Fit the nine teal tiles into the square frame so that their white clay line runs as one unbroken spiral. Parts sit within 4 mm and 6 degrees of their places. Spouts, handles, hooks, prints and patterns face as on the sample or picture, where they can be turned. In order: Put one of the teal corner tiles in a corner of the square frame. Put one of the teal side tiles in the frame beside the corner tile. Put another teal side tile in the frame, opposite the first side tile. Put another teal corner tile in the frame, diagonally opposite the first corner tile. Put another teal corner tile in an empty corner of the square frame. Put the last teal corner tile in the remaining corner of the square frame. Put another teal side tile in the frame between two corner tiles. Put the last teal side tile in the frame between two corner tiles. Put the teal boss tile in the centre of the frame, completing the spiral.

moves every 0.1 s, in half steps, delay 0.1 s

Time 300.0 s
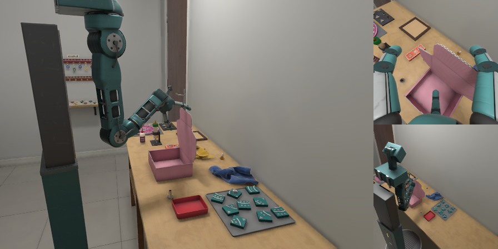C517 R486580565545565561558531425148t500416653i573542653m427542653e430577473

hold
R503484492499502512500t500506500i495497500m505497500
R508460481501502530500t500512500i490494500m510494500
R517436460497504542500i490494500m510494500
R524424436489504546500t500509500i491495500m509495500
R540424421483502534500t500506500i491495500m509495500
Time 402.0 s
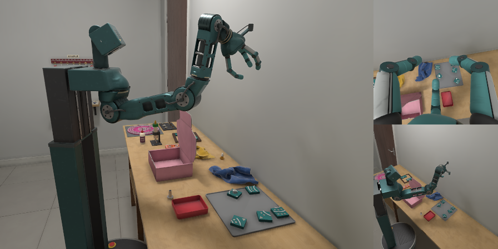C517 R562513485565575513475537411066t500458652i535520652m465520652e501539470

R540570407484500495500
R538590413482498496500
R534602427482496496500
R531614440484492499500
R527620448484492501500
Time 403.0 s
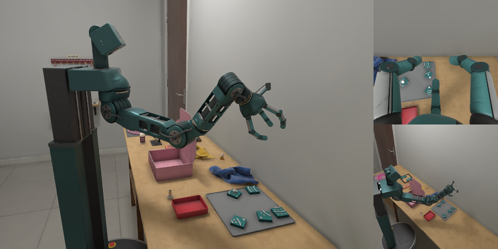C517 R578566451569572499486512402066t500458652i535520652m465520653e497573458

R511632483480484502500
R511634487478482502500
R511632489476478504500
R509630493473476506500
R504630496473474506500
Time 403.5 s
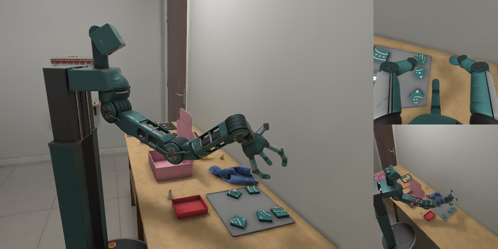C517 R581601446568573496501493400066t500458652i535520652m465520652e493589461

R504624498473474506500
R504612500473474506500
R502590502478478504500
R500568502484484503500
R500542502490490501500
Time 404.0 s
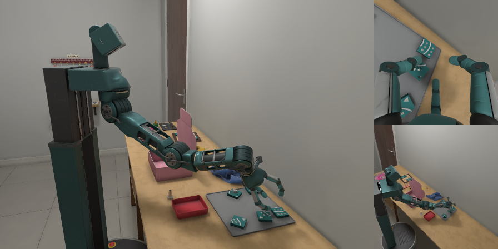C517 R582632445565575494525471408066t500458652i535520652m465520652e492595465

R500520500
R500506500
hold
hold
R498512500
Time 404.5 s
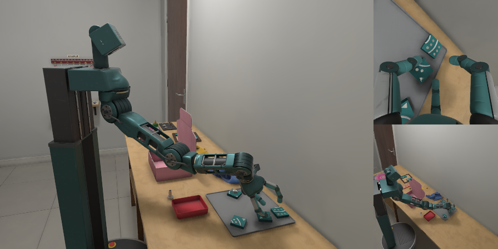C517 R582638446565575493529467410066t500458652i535520652m465520652e492596465

R498524498
R498532498
R498528498
R498522500
R500512500
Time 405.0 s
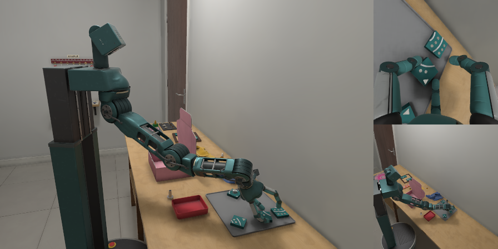C517 R582644445565576493529467410066t500458652i535520652m465520652e492597465

hold
hold
R500500500t500502500i498499500m502499500
Rt500508500i493496500m507496500
Rt500503500i499499500m501499500
Rt500505499i493496499m507496498
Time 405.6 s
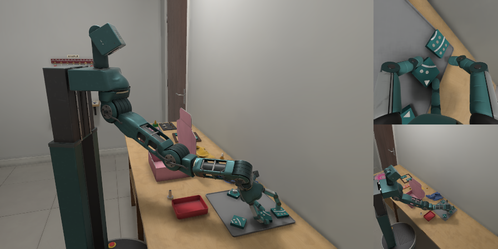C517 R582645445565576493529467410058t500462652i532519652m468519653e492597465

Rt500510497i487493496m514492495
Rt500517495i479488492m522487492
R500498500i484491493m520489493
R500488500t500518494i489493495m521488492
R500474500i496498499
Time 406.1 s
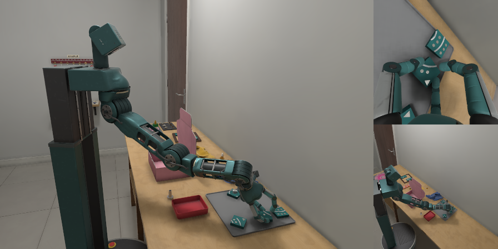C517 R582645445565576493529467410041t500464652i514508645m471517652e492597465

R500464500
R500460500t500518495i500500501
R500472500
hold
hold
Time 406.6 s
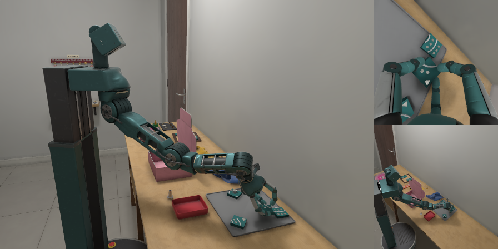C517 R582637445565576493529467410039t500465652i511507645m470517652e492596465

R500500500
R500494504504502500500
R504474522516508501500
R508448543528512504500
R509426563539514509500
R505412577545514512500
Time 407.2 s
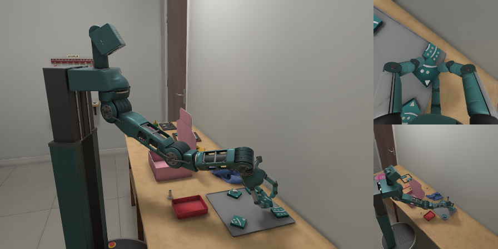C517 R583630451563578500524481405039t500465652i511507645m470517652e493595465

R503406585547510512500
R499406586547508512500
R495406588543506514500
R492406590541502516500
R488408591537498515500
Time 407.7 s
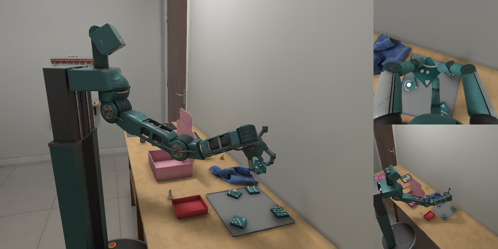C517 R582605475555579527515523404039t500465652i511507645m470517652e498588468

R484410591531496515500
R480412591525492514500
R476412592521488512500
R472414594517486511500
R470416596513484513500m520487492
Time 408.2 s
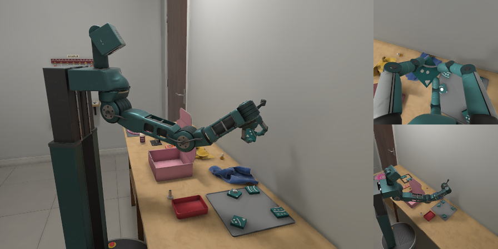C517 R577581500542576550516547413039t500465652i511507645m470517652e502581474

R468418596509484511500
R466418597505484510500m520487492
R463422599503484510500m520487492
R463424603503484510500m520487492
R463430605501486508500m520487492
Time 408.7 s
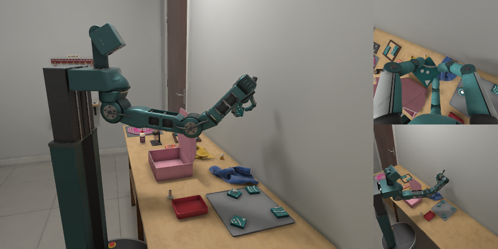C517 R568560526526577559523554419039t500465652i511507645m470517652e508571485

R463432607499486508500m520487492
R463436609497486506500m520487492
R462442611496488504500m520487492
R462450615490488501500m520487492
R460456619486488501500m520487493
